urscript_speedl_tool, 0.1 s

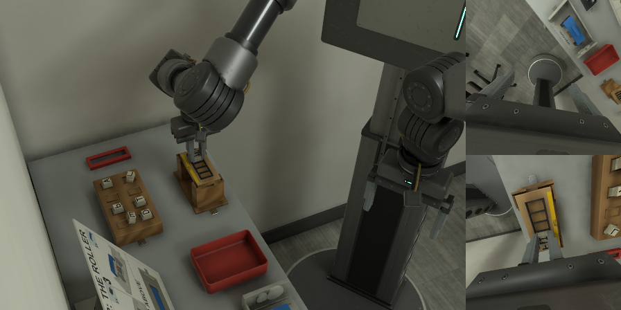R -75 1020 1085, 0 100 0, -91 0 -41, 18. L 305 785 682, 0 100 0, -85 0 53, 110. Base. Camera 1905, 1 68 73, 100 -2 0

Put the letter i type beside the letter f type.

speedl(in_tool([0.003, 0.001, 0.003, 0.00, 0.00, 0.00]), a=5) # right
rq_move(179) # right
speedl(in_tool([0.000, 0.000, 0.000, 0.00, 0.00, 0.00]), a=5) # left
rq_move(0) # left
set_base([0.000, 0.000, 0.00])
